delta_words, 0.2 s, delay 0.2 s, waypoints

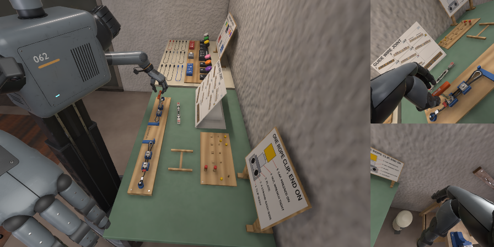R -164 262 106, 0 100 0, 88 0 -47, 96, tips 17 -13 122, 29 106 123, 6 107 125, -18 107 121. L -155 638 987, -1 100 0, -98 -1 20, 30, tips 17 -24 124, 26 -70 124, 6 -70 125, -13 -40 66. Base. Camera 794, 1 68 73, 100 -2 0

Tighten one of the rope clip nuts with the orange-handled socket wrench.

R right 0 L left 1 down 21 near 2 ccw 6 tipright 1 close 1t500500499i500500500m500500499r500500500 B500500500
